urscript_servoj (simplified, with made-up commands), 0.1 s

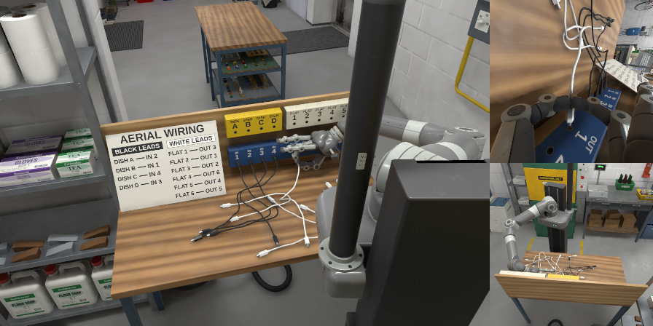R joints 48 106 80 85 -72 71 -103, 606 190 79, -17 78 -60, -15 58 80, 0, tips 0 -14 158, 30 118 163, 0 9 160, -30 116 164. Torso joints 882. Base. Camera -558 301 944, 80 7 -59, 5 -100 -4
servoj([0.8330, 1.8526, 1.3885, 1.4916, -1.2508, 1.2436, -1.7894])
rq_move(255)
set_thumb([0.000, -0.014, 0.158])
set_index([0.030, 0.118, 0.163])
set_middle([0.000, 0.009, 0.160])
set_ring([-0.030, 0.116, 0.164])
set_torso([0.882])
set_base([0.000, 0.000, 0.0000])

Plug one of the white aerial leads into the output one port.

servoj([0.8005, 1.8476, 1.3953, 1.4477, -1.2384, 1.2722, -1.8194])
set_thumb([0.000, -0.011, 0.156])
set_index([0.030, 0.117, 0.163])
set_middle([0.000, 0.004, 0.158])
set_base([0.000, 0.000, -0.0001])
